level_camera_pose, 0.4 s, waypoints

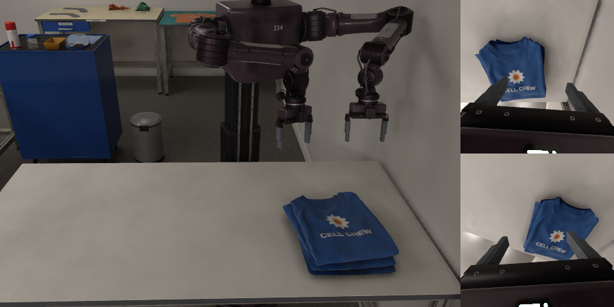R 222 651 1212, 3 98 -21, 85 9 52, 108. L 470 649 1243, 2 98 -21, 100 -3 -4, 108. Base. Camera 1753, 1 50 87, 100 -1 0
R556663553503598479585509552108 L618662561502598479600497496108 B500500500

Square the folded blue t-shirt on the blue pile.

done
